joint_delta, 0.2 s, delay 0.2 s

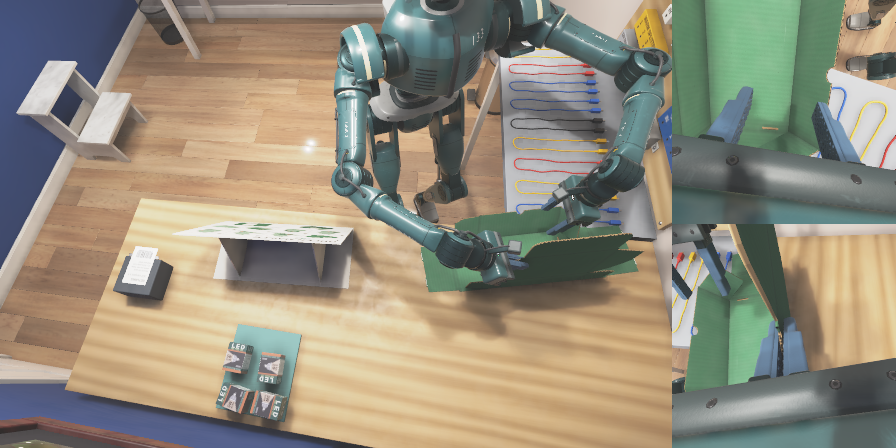R joints 71 21 -59 62 -78 61 -55, 631 -9 197, 20 80 -57, 98 -18 9, 2. L joints 87 36 -87 81 -79 81 -65, 533 141 138, -3 -28 -96, -95 32 -6, 61. Torso joints 410. Base. Camera 787 -400 1035, -42 1 -91, 26 96 -11

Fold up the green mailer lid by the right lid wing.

R477583520560526532481498 L398580603473560345149446 B500500500
